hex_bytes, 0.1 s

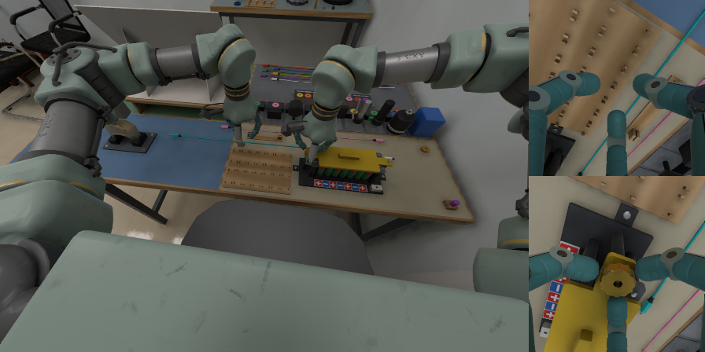R 139 426 337, 0 100 0, 25 0 97, 33, tips 0 -25 133, 21 12 133, -21 12 132. L -65 417 394, 0 100 0, -79 0 62, 33, tips 0 24 146, 21 -12 146, -22 -13 147. Base. Camera 519, 0 86 51, 100 0 0

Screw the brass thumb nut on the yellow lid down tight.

80180480C8007FE527D52800800800800800800800800800800800800800800800C43800800800800800800800800800800800800
